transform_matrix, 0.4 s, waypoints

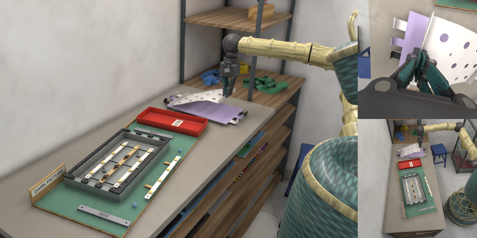R 714 -616 125, 1 1 -100, 100 4 1, 1. Camera 29 712 741, 52 -72 -46, -80 -59 1
matrix: -0.039 0.999 0.006 0.714 0.999 0.039 0.006 -0.616 0.006 0.006 -1.000 0.125; gripper: 0.001

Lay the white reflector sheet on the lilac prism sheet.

matrix: -0.038 0.999 0.003 0.693 0.999 0.038 0.008 -0.617 0.008 0.004 -1.000 0.059; gripper: 0.000
